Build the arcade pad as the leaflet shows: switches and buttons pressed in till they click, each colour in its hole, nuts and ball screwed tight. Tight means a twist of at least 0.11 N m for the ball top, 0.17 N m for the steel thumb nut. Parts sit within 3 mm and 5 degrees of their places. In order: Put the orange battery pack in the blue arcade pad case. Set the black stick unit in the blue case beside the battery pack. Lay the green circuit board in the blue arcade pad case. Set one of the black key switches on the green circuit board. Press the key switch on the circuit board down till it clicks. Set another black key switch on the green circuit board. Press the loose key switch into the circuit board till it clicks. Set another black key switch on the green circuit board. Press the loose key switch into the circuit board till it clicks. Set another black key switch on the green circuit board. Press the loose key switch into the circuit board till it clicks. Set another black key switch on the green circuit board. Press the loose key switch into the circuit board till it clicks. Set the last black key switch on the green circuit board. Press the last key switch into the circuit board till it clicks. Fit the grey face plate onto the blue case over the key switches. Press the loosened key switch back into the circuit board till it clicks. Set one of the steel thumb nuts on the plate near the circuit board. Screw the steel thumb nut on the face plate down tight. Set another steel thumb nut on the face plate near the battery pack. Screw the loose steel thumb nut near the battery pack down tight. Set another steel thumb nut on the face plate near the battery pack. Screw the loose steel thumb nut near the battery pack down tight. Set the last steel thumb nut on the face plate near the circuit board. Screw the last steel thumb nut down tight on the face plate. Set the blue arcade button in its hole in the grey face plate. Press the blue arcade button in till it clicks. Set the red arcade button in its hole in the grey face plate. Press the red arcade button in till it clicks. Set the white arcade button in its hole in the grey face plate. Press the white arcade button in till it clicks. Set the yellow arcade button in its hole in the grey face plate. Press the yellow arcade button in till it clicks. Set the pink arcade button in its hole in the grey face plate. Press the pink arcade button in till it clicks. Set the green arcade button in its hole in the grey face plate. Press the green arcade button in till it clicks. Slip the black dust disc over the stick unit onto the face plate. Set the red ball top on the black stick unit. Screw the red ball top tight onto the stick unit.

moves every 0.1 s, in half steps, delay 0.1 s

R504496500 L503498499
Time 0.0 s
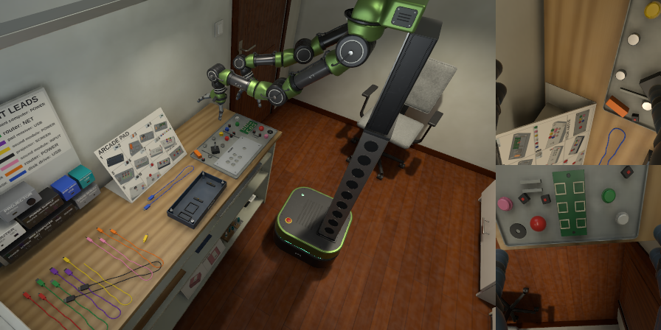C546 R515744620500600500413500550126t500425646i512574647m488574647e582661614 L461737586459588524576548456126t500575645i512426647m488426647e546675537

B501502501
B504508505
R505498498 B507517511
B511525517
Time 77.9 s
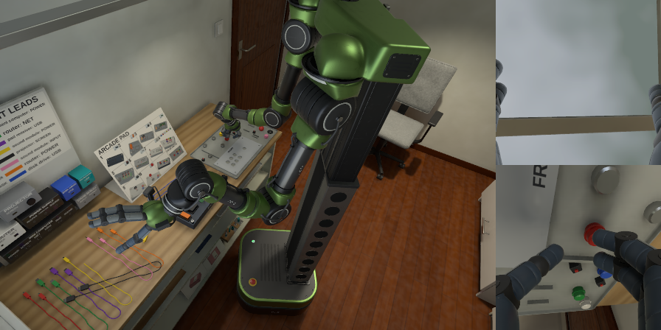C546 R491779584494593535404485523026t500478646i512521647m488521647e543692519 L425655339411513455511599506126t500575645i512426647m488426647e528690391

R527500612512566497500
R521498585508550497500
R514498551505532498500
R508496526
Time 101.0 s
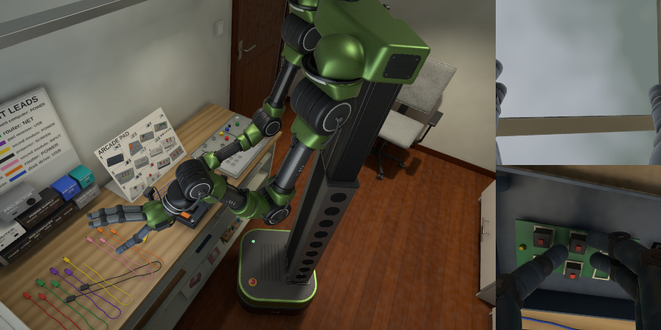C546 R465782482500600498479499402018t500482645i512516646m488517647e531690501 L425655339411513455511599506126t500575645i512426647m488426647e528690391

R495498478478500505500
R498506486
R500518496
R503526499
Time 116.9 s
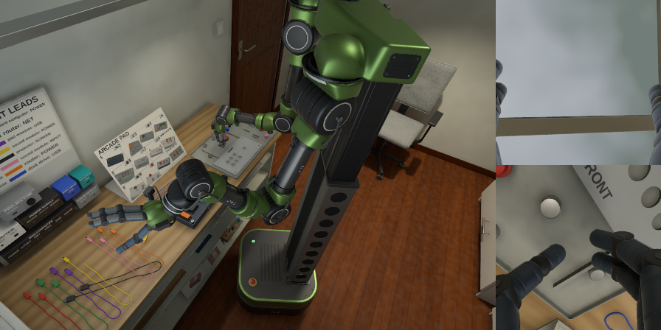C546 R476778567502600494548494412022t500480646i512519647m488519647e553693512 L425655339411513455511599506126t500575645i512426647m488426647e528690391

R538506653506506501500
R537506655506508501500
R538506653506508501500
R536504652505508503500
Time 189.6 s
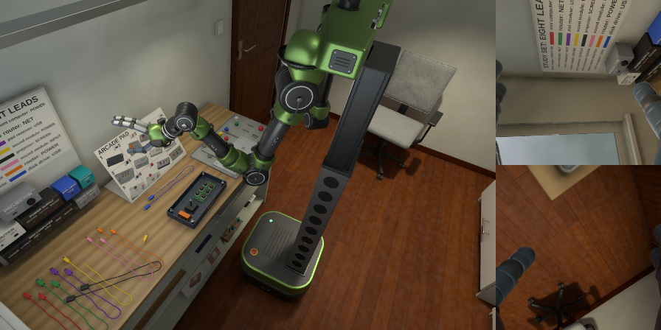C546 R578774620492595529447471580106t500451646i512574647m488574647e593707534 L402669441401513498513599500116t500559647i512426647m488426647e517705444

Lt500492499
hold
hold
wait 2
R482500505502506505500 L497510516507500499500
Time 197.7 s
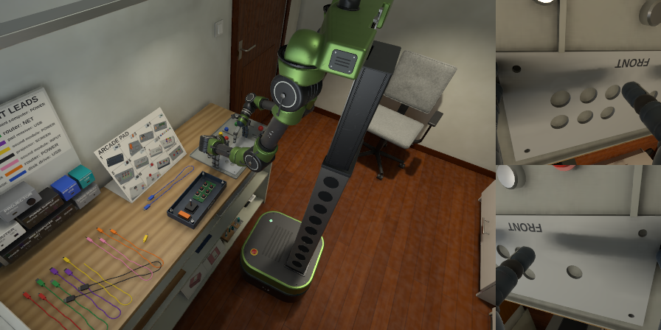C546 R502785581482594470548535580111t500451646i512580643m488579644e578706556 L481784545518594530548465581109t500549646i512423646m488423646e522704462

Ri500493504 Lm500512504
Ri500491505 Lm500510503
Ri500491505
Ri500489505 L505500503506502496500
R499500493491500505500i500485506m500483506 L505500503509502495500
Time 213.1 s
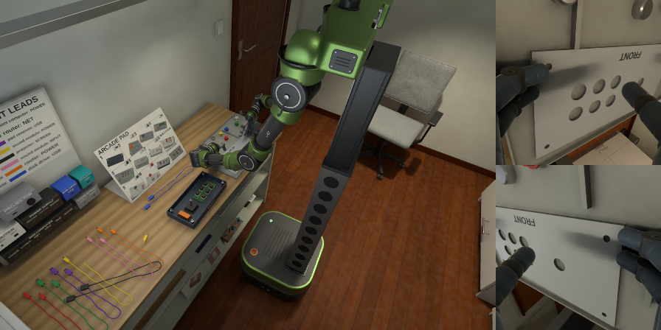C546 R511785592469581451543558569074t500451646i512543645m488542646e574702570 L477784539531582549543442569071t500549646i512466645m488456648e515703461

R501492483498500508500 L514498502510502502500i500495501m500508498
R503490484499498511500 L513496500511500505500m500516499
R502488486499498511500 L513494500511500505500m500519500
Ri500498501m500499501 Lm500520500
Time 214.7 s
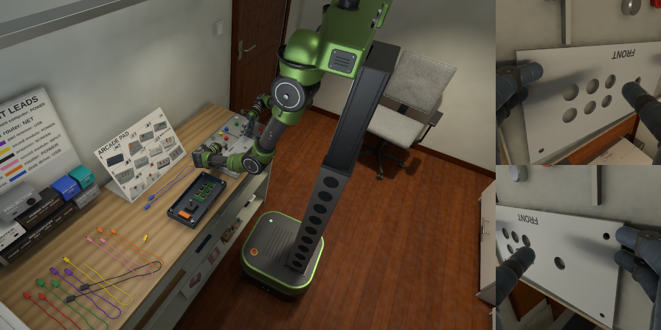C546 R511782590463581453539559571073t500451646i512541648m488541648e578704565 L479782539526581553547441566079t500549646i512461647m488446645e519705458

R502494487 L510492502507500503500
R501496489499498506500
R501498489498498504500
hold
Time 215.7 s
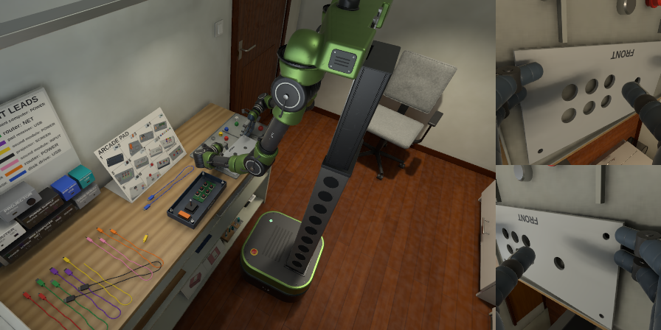C546 R511781590461580455538558572073t500451646i512541648m488540648e579705563 L480781539524580554549442565079t500549646i512461647m488445645e522705456

R501498489499498511500 L510492502506500505500
R502498490499498511500 L510492502506500505500
R502498487499498511500 L510492502506500505500m500521500
R498498490 L507494503505498504500
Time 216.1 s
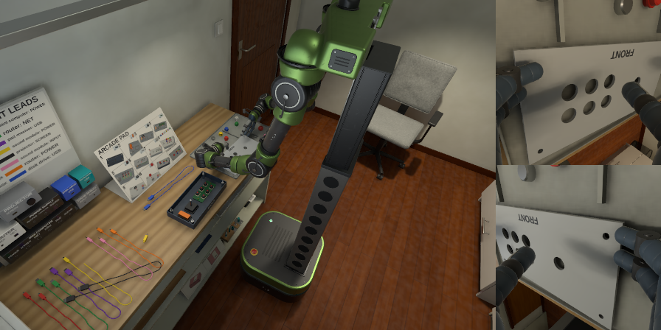C546 R512781590458579456535559573072t500451646i512541648m488540648e580705562 L480780539521581555551443564079t500549646i512461647m488445645e524706455

R494498490 L503496504
R488498492 L498498504504498500500m500521500
R486500493496496503500 L496498505m500520500
R482500496 L493498506505498498500
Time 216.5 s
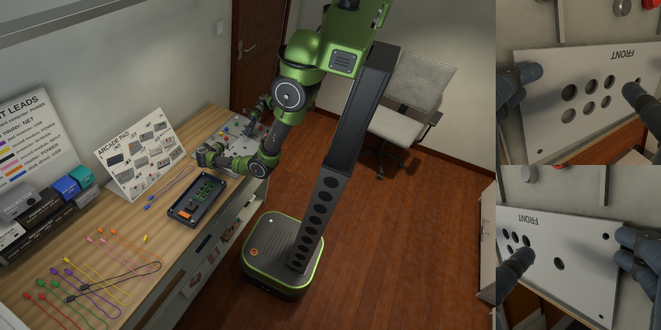C546 R511781590456579456534559573072t500451646i512541648m488540648e580705562 L480780539519581556552444564079t500549646i512461647m488445645e526706454

R480500495496494503500 L493498506504496500500m500519500
R479498497 L491498505503496499500
R480498495497494501500 L491498505503496499500m500519500
R480498495 L494498504m500519501
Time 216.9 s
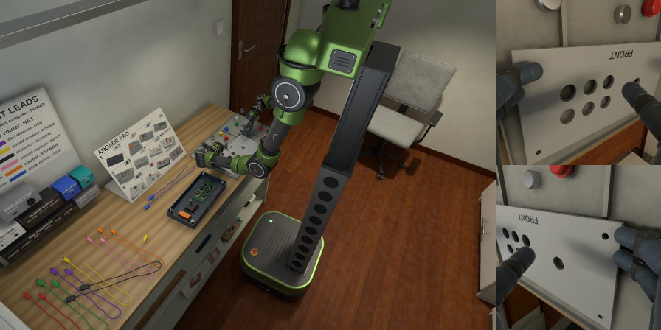C546 R508781590457578455532560573071t500451646i512540648m488539648e578704565 L478780539517581556551444565080t500549646i512461647m488443645e525706455

R483500494 L494500504504496497500m500518501
R486500493497496501500
L498498504
R494498493 L500498504m500518501
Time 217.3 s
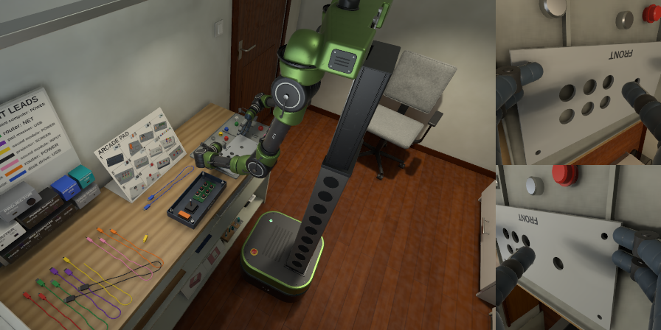C546 R506781591458578454531560574071t500451646i512539648m488539648e576703567 L477780539517581556549443566081t500549646i512461647m488442645e524706455

hold
hold
Lm500518501
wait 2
R500502491 Lm500517501
R500506491 L503500504
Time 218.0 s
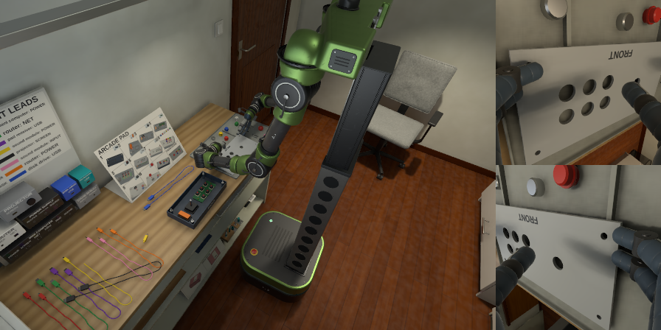C546 R505781591458578454531560574070t500451646i512539648m488538648e575703568 L476780539517581557549443566081t500549646i512461647m488442644e524706455

R500508491
R499508493 L502502501
R501506494 L499504497
R502504496 L497506492
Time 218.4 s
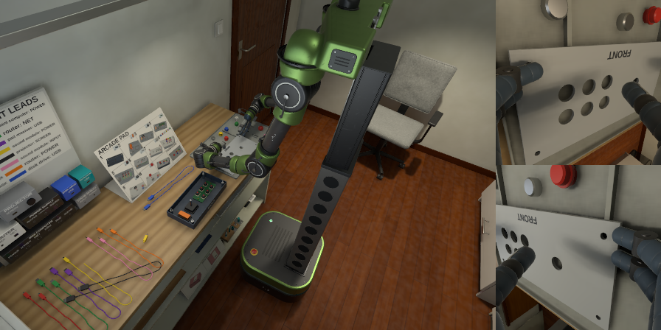C546 R505782591458578454531560574070t500451646i512538648m488538648e574703568 L476780539517581557549443566081t500549646i512461647m488442644e524706455

R504504500 L494508488
R505502503 L492508485
R506502505 L491504482m500514500
R506498505 L492500480m500512500
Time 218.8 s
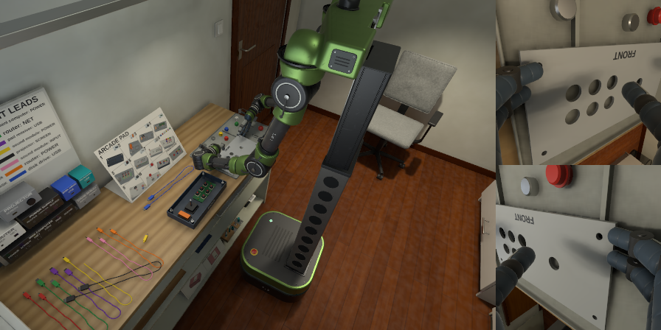C546 R506783592458578454531560574065t500451646i512534648m488533647e574702570 L475781537517580557549443566076t500549646i512461647m488451645e523706455

R507496508i500496500m500497500 L492494480m500511500
R508490511i500497500m500497500 L492486480m500510499
R510480511 L492474480
R510468511 L492462480
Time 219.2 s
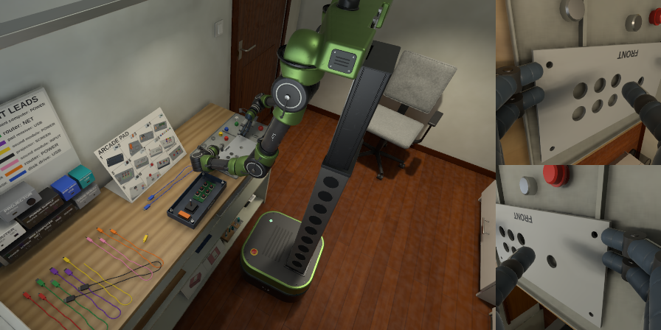C546 R507782593458578453530561573060t500451646i512528647m488529647e574702571 L473780535517580558549442565070t500549646i512461647m488463645e522706455

R509456509 L491448482m500501500
R506452507 L493442486
R505462503 L496454489
hold
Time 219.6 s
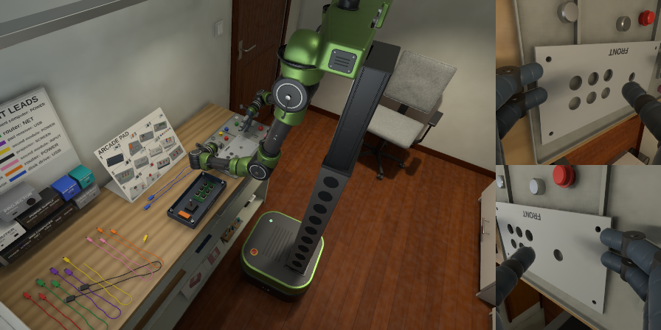C546 R508776595458578453530561574060t500451646i512528647m488528647e576703569 L472773532517580558549442565069t500549646i512461647m488465644e525706452

hold
hold
hold
R519498502521492503500t500506500i500514500m500514500 L485488495499500506500t500499500i500492500m500488502
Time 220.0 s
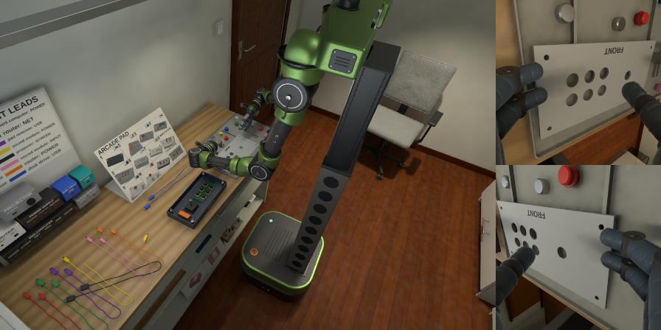C546 R508775595458578453530561573060t500451646i512528647m488528647e577703568 L472771532517580558549442565069t500549646i512461647m488465644e526706452

R539500505544484505500t500498500i500522500m500522500 L466474488498498513500t500508500i500484500m500480502
R573502510566474500500t500495500i500522499m500522499 L440456478498496523500t500516500i500477500m500473502
R600504514581466492500m500514499 L418440468497494530500t500522500i500473500m500472500
R622504518590460483500 L402426458494494537500t500518500i500484501m500484501
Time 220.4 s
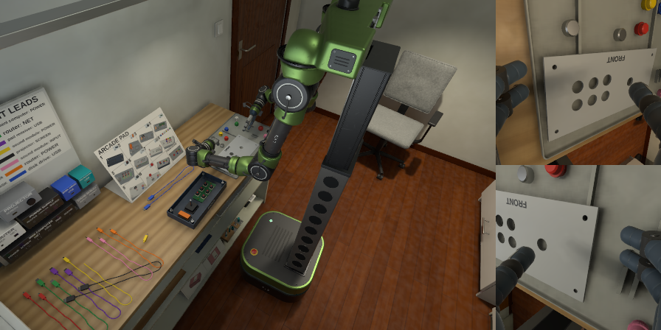C546 R515775597460586468522542588081t500449646i512548647m488548647e581705561 L465767530511581557552447566100t500560646i512443647m488442647e526706452

R634506521591458477500 L393418451492492540500t500511500i500489500m500489500
R641506525582456472500 L392412447489490541500t500505500i500495500m500495500
R642508527571454467500 L395410441489488541500i500497499
R637508528560454467500 L400406435487488541500
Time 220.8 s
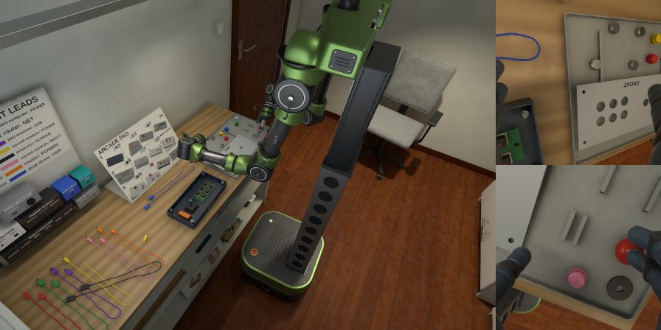C546 R536777601473596505503496600087t500447646i512551646m488552647e591708543 L448754522491584553559461571126t500575646i512426647m488426647e524706451

R628508525548456469500 L405404430487486541500
R603508520533462473500 L410402424486486540500
R579506515517472479500 L416402420486484540500
R547504509507482486500 L422400417485482537500
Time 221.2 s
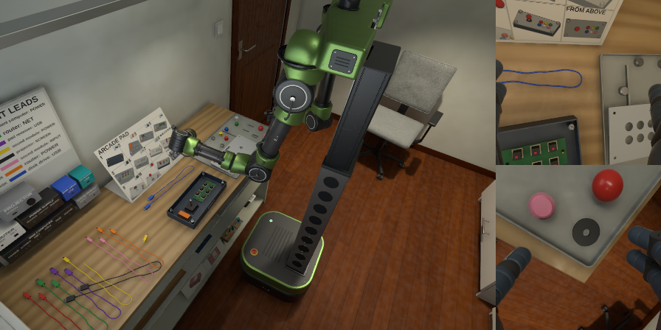C546 R555778606484596524478472593087t500447646i512551646m488552647e596707532 L433739511469583546560480577126t500575646i512426647m488426647e523706450

L428398413485482537500
L435396409483480536500
R504500502 L443394406483480536500
L449394403484478534500
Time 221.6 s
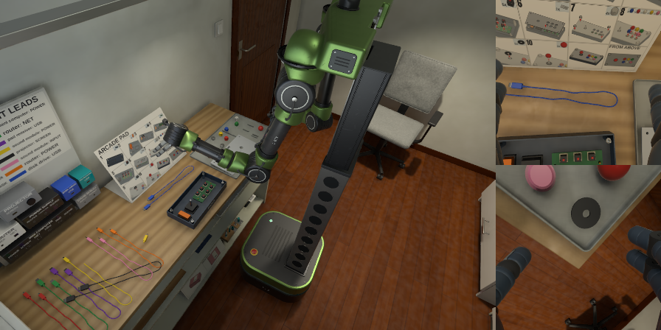C546 R559779607487596525471472592087t500447646i512551646m488552647e596707531 L421723497449578535555498584126t500575646i512426647m488426647e521706448

L456392402484478534500
L464392399482476533500
L470390400482476533500
L478390397483474532500
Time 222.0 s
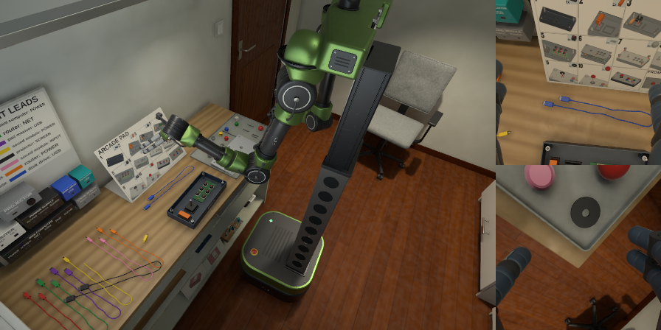C546 R559779607487596525471472592087t500447646i512551646m488552647e596707531 L413706481432570521543515589126t500575646i512426647m488426647e520705447

L486392398483474532500
L494396400484474530500
L500404407485476526500
L503420424487480523500
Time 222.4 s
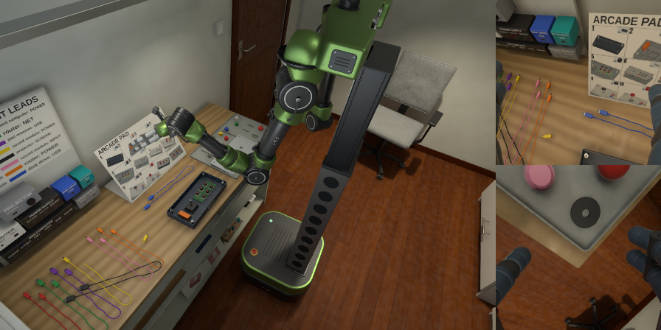C546 R559779607487596525471472592087t500447646i512551646m488552647e596707532 L410689465419558505527529592126t500575646i512426647m488426647e518705445

L505440443490484517500
L506462465
L504480482497494505500
hold
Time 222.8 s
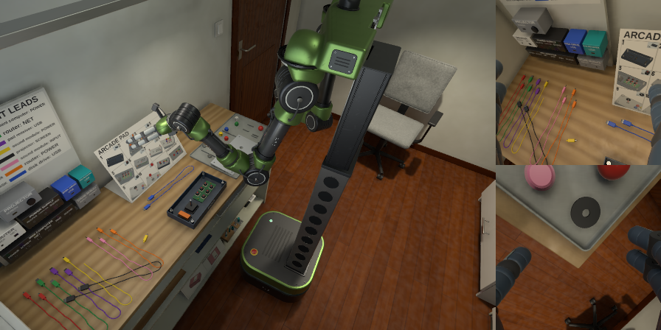C546 R559779607487596525471472592087t500447646i512551646m488552647e596707532 L410680456414551496517536592126t500575646i512426647m488426647e518705444

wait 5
L504498500
hold
hold
hold
R503498499
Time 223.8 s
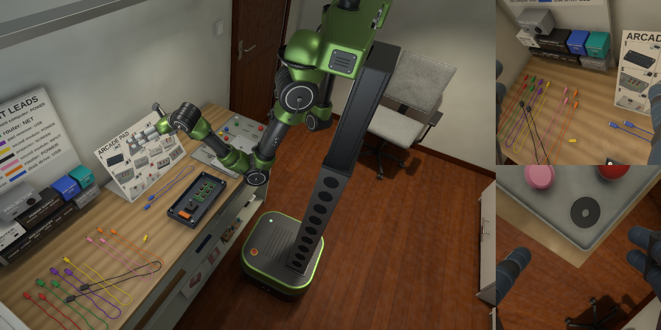C546 R559779607487596525471472592087t500447646i512551646m488552647e596707532 L411679456414551495516536592126t500575646i512426647m488426647e518705444

R503490499e499490502 L503490499e500490500
R503472499e499472502 L503472499e500472500
R501452498e499456502 L503452499e497454501
R501438498e500446500 L503438499e493444501
R501434498e500444500 L503432499e491442500
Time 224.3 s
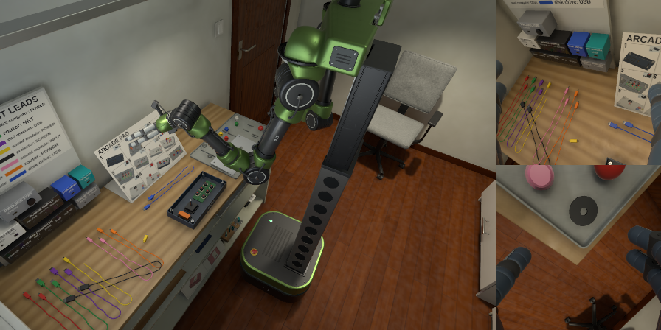C546 R559775607488596525471472592087t500447646i512551646m488552647e596704531 L411676456414551495516536592126t500575646i512426647m488426647e518702444

R503438499e499444502 L503436499e493442501
R502452501e498444504 L502450501e504444500
Re498460504 Le508462502
hold
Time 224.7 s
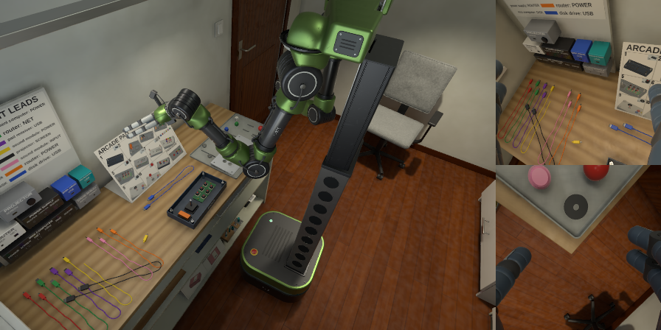C546 R559765607488596525471472592087t500447646i512551646m488552647e597695531 L411666456414551495516536592126t500575646i512426647m488426647e517693444

L503496499
hold
hold
B500501502
B501505511
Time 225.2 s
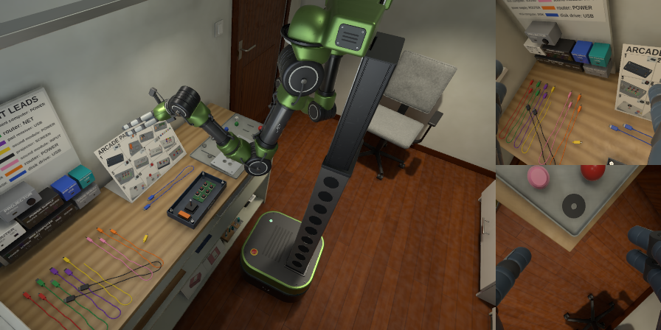C546 R559764607487596525471472592087t500447646i512551646m488552647e596692532 L411665456414551495516536592126t500575646i512426647m488426647e518690444

B503513526
R500496496 B504522543
R497494492501500498500 B505530557
R496494489 B506535566
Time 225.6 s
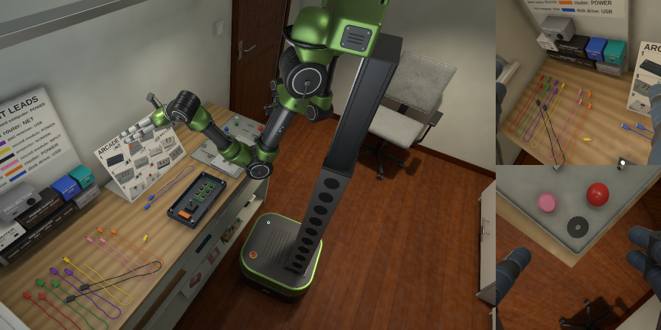C546 R548764602485596524465472590087t500447646i512551646m488552647e590692528 L411664442414550488509537593126t500575646i512426647m488426647e518690436

B506536569
L504498497500500500500 B506534566
B505530558
B504523546
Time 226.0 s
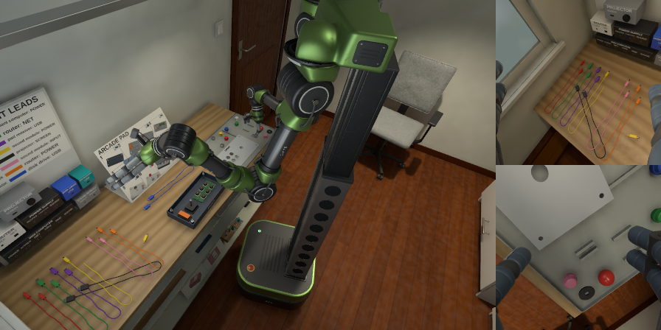C546 R516764579482596521448472581087t500447646i512551646m488552647e573692517 L412666394418551473491536593126t500575646i512426647m488426647e520690412

B502515530
B501507514
L503496508 B503506512
B508511525
